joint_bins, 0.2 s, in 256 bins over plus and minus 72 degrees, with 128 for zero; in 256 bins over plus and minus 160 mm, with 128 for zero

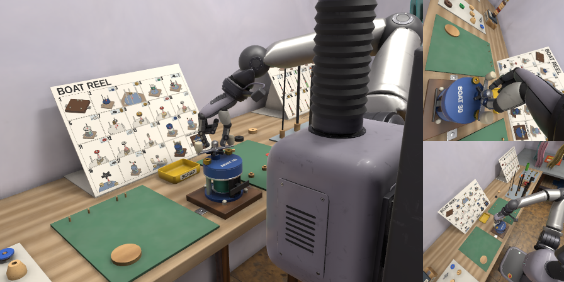R joints 168 58 24 127 -58 -43 -2, 409 -128 136, -1 0 -100, 70 72 -1, 13, tips 13 22 105, 13 57 106, 5 37 62, -8 34 55. Torso joints 597. Base. Camera -158 409 429, 69 -64 -35, -69 -72 -5

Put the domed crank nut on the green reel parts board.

127 126 135 136 98 118 187 39 128 128 128 128 128 128 128 128 128 128 128 128 128 128 128 128
